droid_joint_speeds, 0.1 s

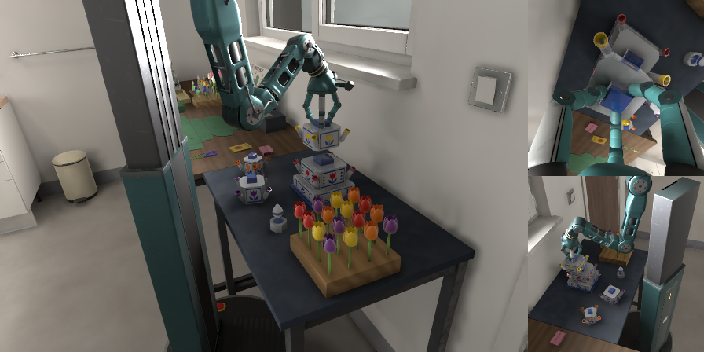R joints -46 4 123 -14 -89 -163, 343 235 239, 0 -1 -100, -91 -42 0, 39, tips 0 -24 151, 26 15 152, -25 14 152. Torso joints 845. Base. Camera 242 -840 608, -8 88 -46, 100 6 -7

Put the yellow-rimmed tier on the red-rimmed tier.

[0.42, -0.28, 0.15, 0.30, 0.21, -0.27, 0.84, 0.000, 0.000, 0.000, 0.000, 0.000, 0.000, 0.000, 0.000, 0.000, 0.000, 0.000, 0.000, 0.00]
